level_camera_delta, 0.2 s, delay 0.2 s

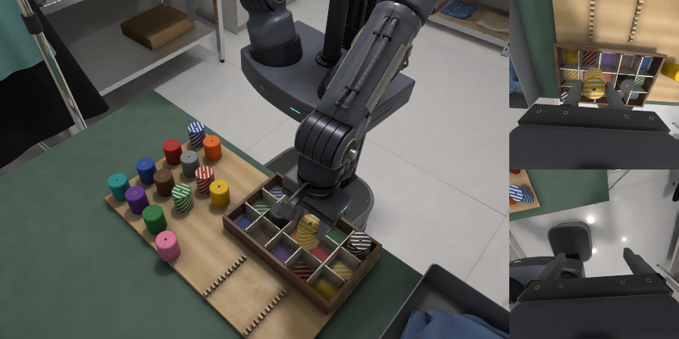R -213 519 1030, 0 100 0, -66 0 75, 110. L 96 624 399, 0 100 0, -72 0 69, 44. Base. Camera 780, -1 76 65, 100 1 0

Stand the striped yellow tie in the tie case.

R500500500500500500500 L568513473500500500495
